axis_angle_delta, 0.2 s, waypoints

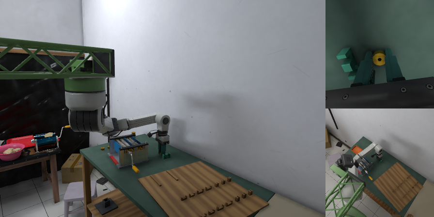R 881 116 16, 0 -1 -100, 25 97 0, 23. Base. Camera -2 -701 569, 72 67 -21, 69 -73 4

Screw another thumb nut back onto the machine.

position: 0.0 0.0 0.4; gripper: 0.0
base: 0.0 0.0 0.0
